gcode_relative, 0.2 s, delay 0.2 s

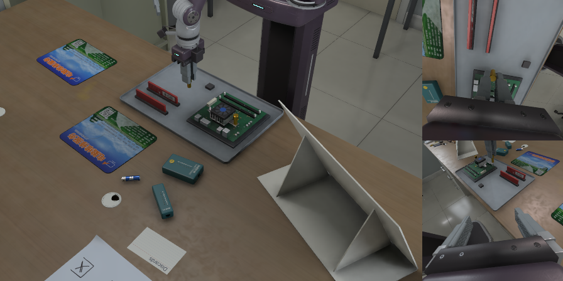R 275 -222 157, 40 70 -59, 88 -48 2, 94. L 477 83 122, 0 -1 -100, -100 -10 0, 15. Base. Camera 1269 980 1002, -51 -51 -69, -71 70 0

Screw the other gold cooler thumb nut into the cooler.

T2 G91 G1 X-2.8 Y24.7 Z-1.0 A0.0 B-0.5 C17.4 S7.2
